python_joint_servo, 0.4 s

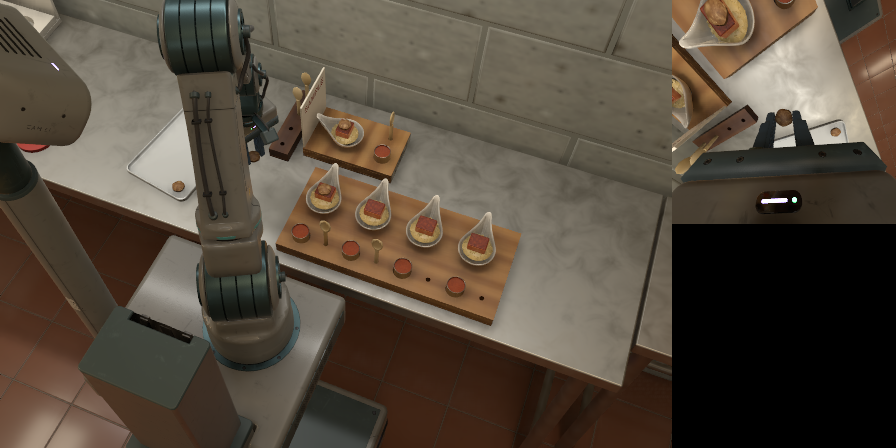R joints -28 19 -3 132 2 29 -39, 390 160 121, 1 0 -100, -89 45 -1, 24. Torso joints 555. Base. Camera -364 -349 1279, 49 22 -85, 39 -92 -1
arm.servo_j([-0.495, 0.334, -0.048, 2.297, 0.030, 0.498, -0.676])
arm.gripper.move(0.024)
torso.move(0.555)
base.move(0.000, 0.000, 0.000)

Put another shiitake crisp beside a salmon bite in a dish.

arm.servo_j([-0.215, 0.267, -0.104, 2.413, 0.066, 0.455, -0.898])
arm.gripper.move(0.022)
